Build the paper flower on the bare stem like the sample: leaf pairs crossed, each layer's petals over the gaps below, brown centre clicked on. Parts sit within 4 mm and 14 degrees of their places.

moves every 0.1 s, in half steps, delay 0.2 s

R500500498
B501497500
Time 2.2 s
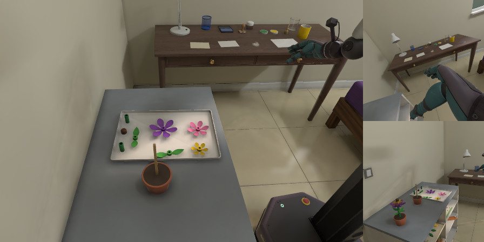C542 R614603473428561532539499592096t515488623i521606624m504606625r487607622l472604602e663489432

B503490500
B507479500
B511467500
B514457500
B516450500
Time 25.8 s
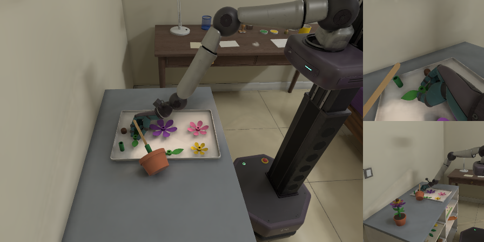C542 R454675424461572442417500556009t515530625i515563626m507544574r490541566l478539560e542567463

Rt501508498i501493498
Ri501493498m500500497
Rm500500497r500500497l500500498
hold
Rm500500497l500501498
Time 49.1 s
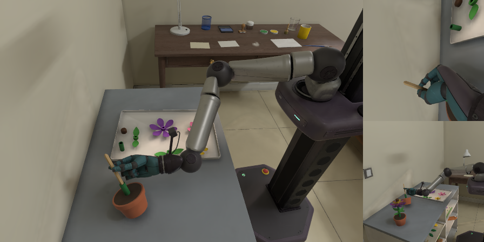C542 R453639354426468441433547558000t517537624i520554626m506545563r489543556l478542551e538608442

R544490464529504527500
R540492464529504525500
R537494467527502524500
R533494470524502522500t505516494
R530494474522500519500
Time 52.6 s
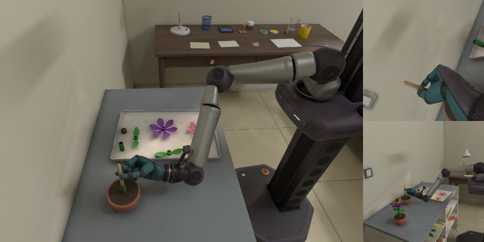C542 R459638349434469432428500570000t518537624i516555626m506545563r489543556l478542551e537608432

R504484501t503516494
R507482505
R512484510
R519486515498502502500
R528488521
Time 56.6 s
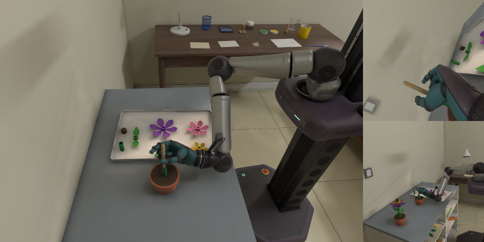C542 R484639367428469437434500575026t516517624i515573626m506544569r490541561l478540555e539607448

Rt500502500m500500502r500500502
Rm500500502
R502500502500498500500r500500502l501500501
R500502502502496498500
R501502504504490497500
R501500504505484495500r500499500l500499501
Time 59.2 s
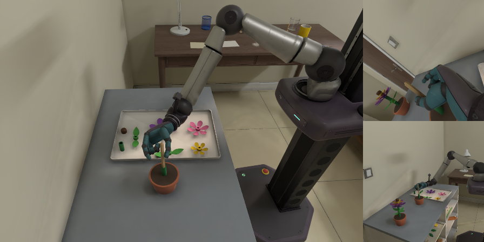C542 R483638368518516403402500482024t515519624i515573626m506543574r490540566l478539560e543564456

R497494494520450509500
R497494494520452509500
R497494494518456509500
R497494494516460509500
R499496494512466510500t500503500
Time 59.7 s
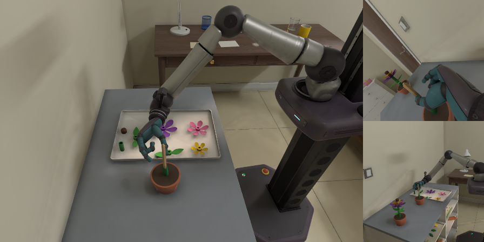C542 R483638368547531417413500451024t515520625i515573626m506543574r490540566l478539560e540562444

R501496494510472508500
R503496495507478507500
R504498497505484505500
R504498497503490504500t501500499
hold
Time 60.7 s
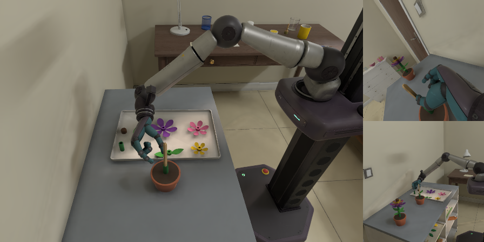C542 R483638367564542436429500430021t515522624i515573626m506543574r490540566l478539560e538565435

hold
hold
hold
Rt500499500
hold
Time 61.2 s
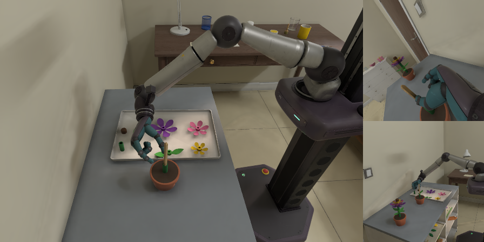C542 R483638367564542436429500430023t515520624i515573626m506543574r490540566l478539560e538565434

hold
hold
hold
hold
hold
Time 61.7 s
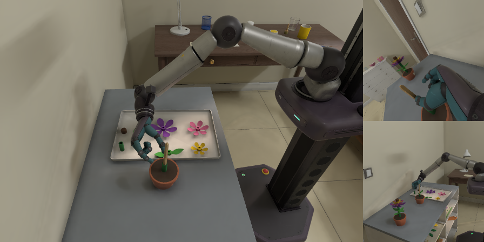C542 R483638367564542436429500430024t515520624i515573626m506543574r490540566l478539560e538566434

Rt499500501
hold
hold
Rt499501500
hold
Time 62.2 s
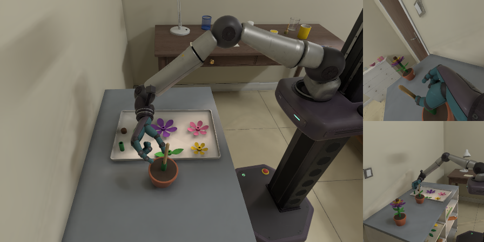C542 R483638367564542436429500430024t515519625i515573626m506543574r490540566l478539560e538566434

hold
Rt500501499
hold
Rt500500499
hold
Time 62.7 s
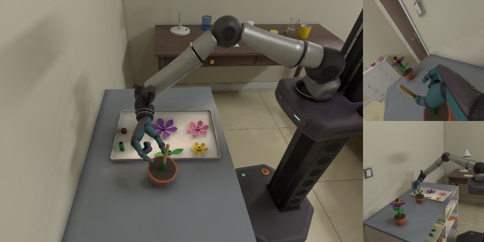C542 R483638367564542436429500430023t515521625i515573626m506543574r490540566l478539560e538566434

hold
Rt500499500
hold
Rt500499501
hold
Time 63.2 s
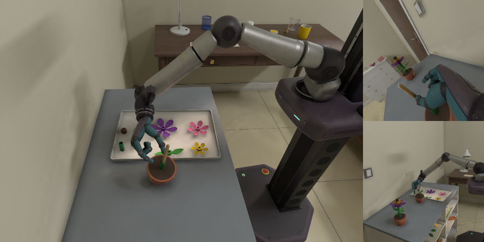C542 R483638367564542436429500430023t515521624i515573626m506543574r490540566l478539560e538565434

hold
hold
hold
hold
hold
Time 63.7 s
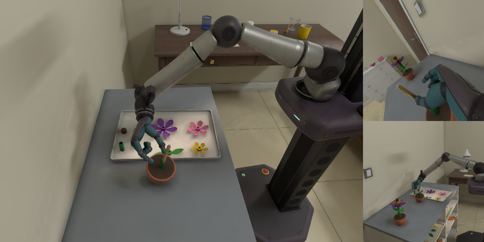C542 R483638367564542436429500430023t515520625i515573626m506543574r490540566l478539560e538565434

hold
hold
hold
hold
hold
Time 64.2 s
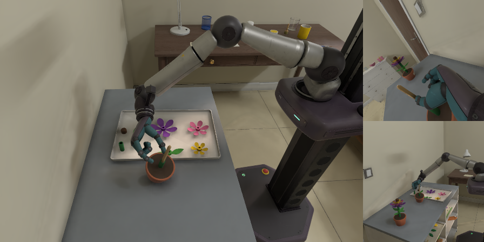C542 R483638367564542436429500430024t515520625i515573626m506543574r490540566l478539560e538565434

hold
Rt500500499
hold
hold
hold
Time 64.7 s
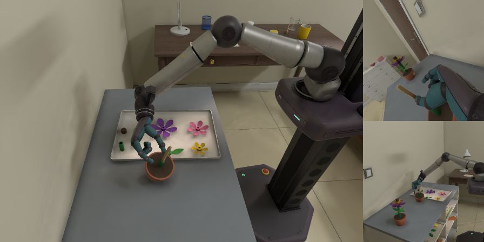C542 R483638367564542436429500430024t515520625i515573626m506543574r490540566l478539560e538565434

hold
hold
hold
Rt501501501
hold
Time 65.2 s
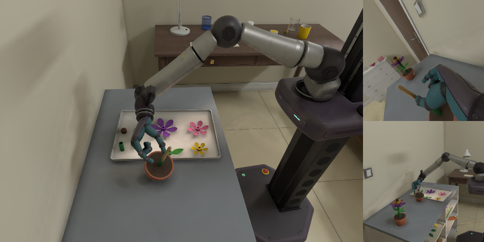C542 R483638367564542436429500430024t515520624i515573626m506543574r490540566l478539560e538565434

hold
R499498504
R494498509
R488500514
R485500519
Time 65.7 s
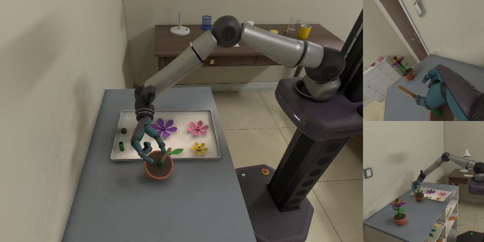C542 R483638367564542436429500430023t515521625i515573626m506543574r490540566l478539560e538566434

R481500522
R480500524t500499500e495526507
R478500526e493530507
R478498526e494532511
R478498526
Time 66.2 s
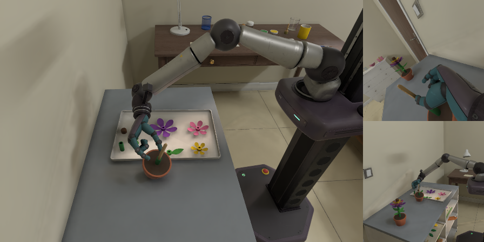C542 R480638371564542436429500430023t516521625i515573626m506543574r490540566l478539560e537569435

R478498524t499500500
R478498524
R480500522
R480500522
R481500522
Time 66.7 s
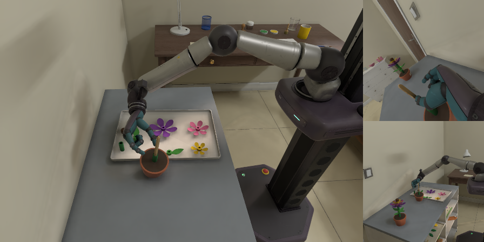C542 R474638376564542436429500430023t515520625i515573626m506543574r490540566l478539560e536575437

R481498520
R483498519
R485498517
R487498517
R488498514
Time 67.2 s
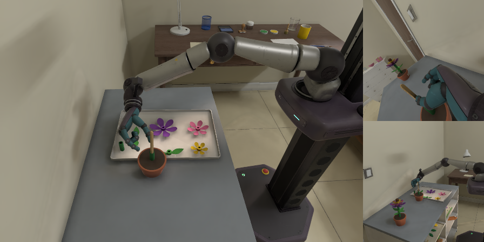C542 R470638380564542436429500430023t514520625i515573626m506543574r490540566l478539560e535580437

R488498514
R490498512t502500500
R492498512
R495498509t503500499
R497498507t501500500
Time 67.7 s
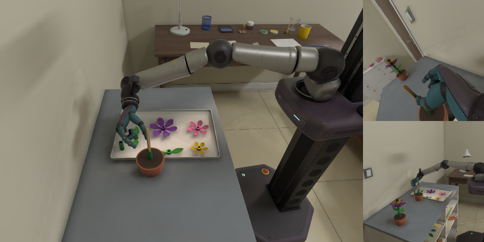C542 R467638383564542436429500430023t514520624i515573626m506543574r490540566l478539560e535586436

R499498504
Rt499500500
Rt499500500
hold
hold
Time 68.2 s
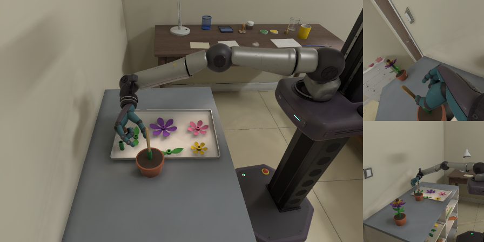C542 R466638384564542436429500430023t516520624i515573626m506543574r490540566l478539560e535589436

R507498505
R512498510500502500500
R519498517500504500500
R524498518500506500500
R525498516500506500500
R524498510500506500500
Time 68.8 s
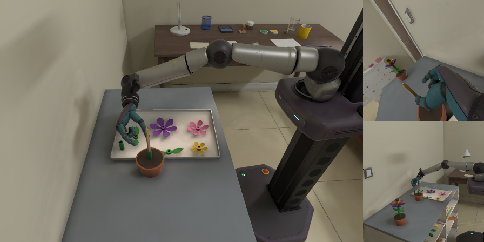C542 R467638385563542435428500430023t515520624i515573626m506543574r490540566l478539560e535586437

R525498502500506500500
R524498496500506500500
R523498492
R519498491500504502500
hold
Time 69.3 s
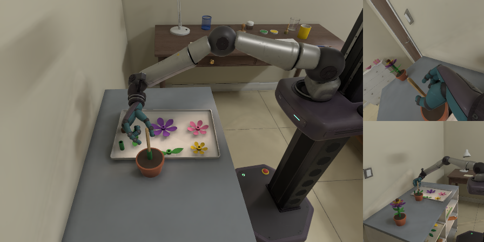C542 R472638386561542432425500433023t515520624i515573626m506543574r490540566l478539560e537576441

R507498495
hold
hold
hold
hold
hold
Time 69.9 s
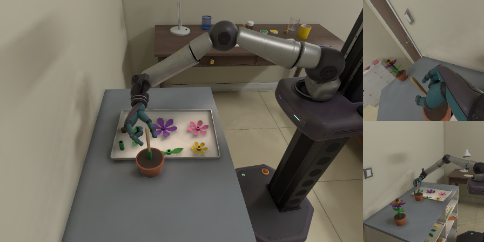C542 R473638385559542431424500434023t515520624i515573626m506543574r490540566l478539560e537572442

Rt500505500i500495500
hold
Ri500495500
Rt500504500i500494500
Rt500504500i500494500
Ri500494500
Rt500504500i500494500
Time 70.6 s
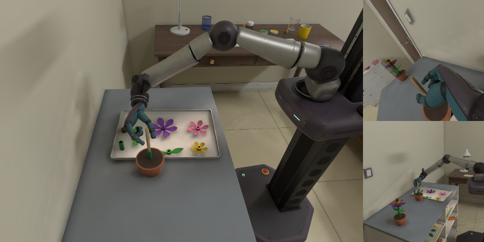C542 R473638385559542432424500434016t515525624i515568626m506543574r490540566l478539560e537572442

Rt499504500i500494500
Rt500504500i501494500
Rt500504500i501494500
Rt500504500i501494500
Rt500504500i501494499
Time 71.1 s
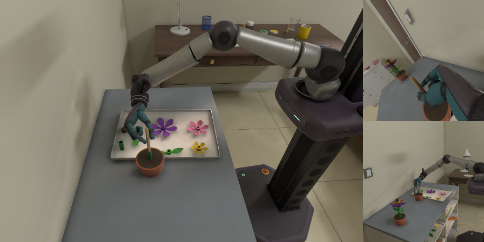C542 R473638385559542432424500434005t515531624i516559626m506543574r490540566l478539560e537572442

Rt500504500i500498499
Rt500505500
Rt500504499i501493498
Rt500508497i502485495m500500497r500501498l501501498
Rt501512495i503479492r500500497
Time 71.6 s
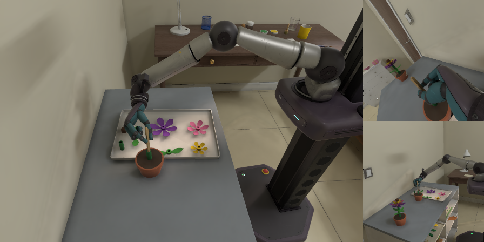C542 R473638385559542431424500434000t515536625i516557626m506544574r490540566l478539560e537572442

Rt501514495m500500497l501501497
R504500501m500500497r500500497
Ri499483493m500500497r500500497l501500498
R502496502500500500500t501515495m500500497l500500498
R502498502m500500497r500500497l500500498
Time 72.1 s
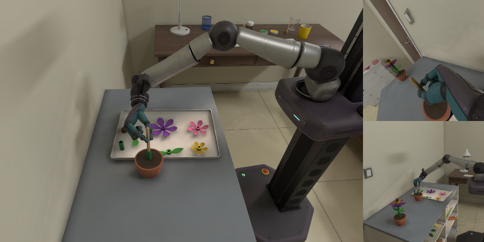C542 R473638385559542432424500434000t516536624i521553626m506544571r490540563l479540557e537572442

hold
Rt503514495m500500497r500501497l500501498
hold
R502498502m500500497r500501498l500501498
R502494502
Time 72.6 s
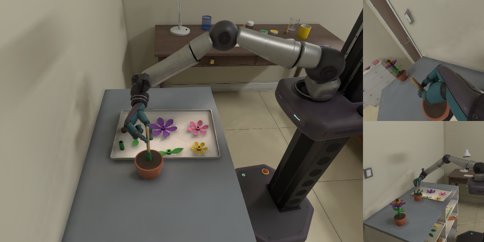C542 R473637385559542431424500434000t515537624i516554626m506544566r490540559l478540554e537572442

R502488502
R502484502m500501499r500501499l500501499
R502482502500502500500
R504484501500504500500e506484511
R504486501500508500500t506514495r500501499
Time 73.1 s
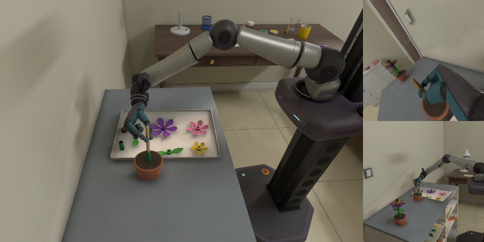C542 R473637385559542432424500434000t513537624i516554626m506544564r490541557l478541552e538571442

R506490499500510500500
R506492497498514500500
R506494497498518500500
R506492499500520500500
R508492499500524500500
